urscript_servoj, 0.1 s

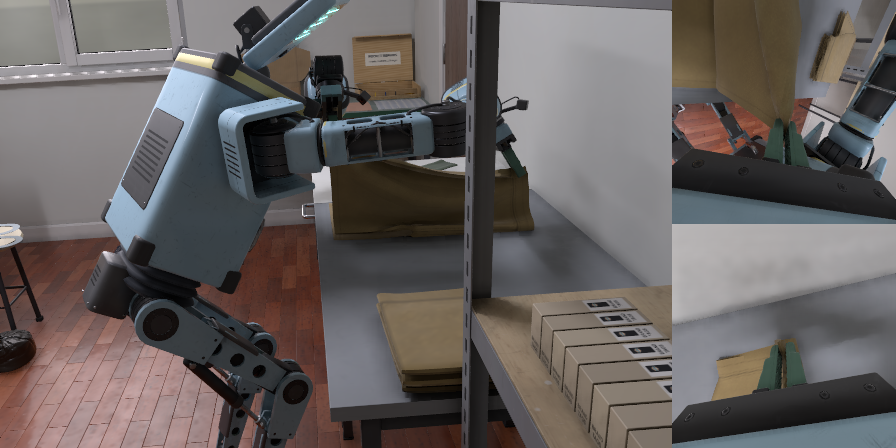R joints 127 35 -91 82 62 -94 72, 671 -295 141, 36 -38 -85, -49 -85 18, 8. L joints 100 2 -50 122 -88 89 -93, 279 -108 240, -30 -64 -71, -30 -64 71, 5. Torso joints 328. Base. Camera -410 -1437 570, 43 84 -34, 88 -47 -5
servoj([2.2188, 0.6117, -1.5859, 1.4315, 1.0811, -1.6441, 1.2566]) # right
rq_move(236) # right
servoj([1.7467, 0.0355, -0.8667, 2.1289, -1.5402, 1.5601, -1.6154]) # left
rq_move(244) # left
set_torso([0.328])
set_base([0.000, 0.000, 0.0000])

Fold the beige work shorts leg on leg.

servoj([2.2262, 0.6218, -1.5827, 1.4408, 1.0851, -1.6518, 1.2521]) # right
rq_move(237) # right
servoj([1.7672, 0.0244, -0.8692, 2.1165, -1.5331, 1.5512, -1.6062]) # left
rq_move(239) # left
set_base([0.000, 0.000, 0.0001])
